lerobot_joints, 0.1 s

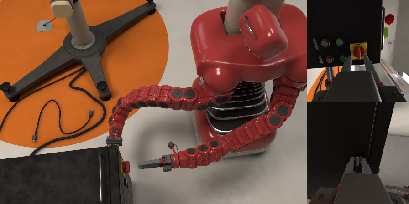R joints 90 30 10 -13 82 -32 38, 303 -730 318, 99 -16 -1, 16 99 0, 21. L joints -23 22 -24 8 41 -9 34, 400 -574 508, 2 -100 0, 0 0 100, 34. Torso joints 25. Camera 836 -503 1867, -49 1 -87, 11 99 -5
{"right_j1.pos": 90.0, "right_j2.pos": 30.4, "right_j3.pos": 9.6, "right_j4.pos": -13.1, "right_j5.pos": 81.9, "right_j6.pos": -31.9, "right_j7.pos": 38.2, "right_grip.pos": 26, "left_j1.pos": -23.4, "left_j2.pos": 21.8, "left_j3.pos": -24.5, "left_j4.pos": 8.2, "left_j5.pos": 40.8, "left_j6.pos": -9.5, "left_j7.pos": 33.6, "left_grip.pos": 43, "t1.pos": 25.4}

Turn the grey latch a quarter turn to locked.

{"right_j1.pos": 90.7, "right_j2.pos": 30.2, "right_j3.pos": 10.3, "right_j4.pos": -12.9, "right_j5.pos": 81.3, "right_j6.pos": -32.4, "right_j7.pos": 38.5, "right_grip.pos": 52, "left_j1.pos": -28.8, "left_j2.pos": 23.7, "left_j3.pos": -21.9, "left_j4.pos": 6.6, "left_j5.pos": 45.3, "left_j6.pos": -7.5, "left_j7.pos": 33.5, "left_grip.pos": 40, "t1.pos": 25.4}
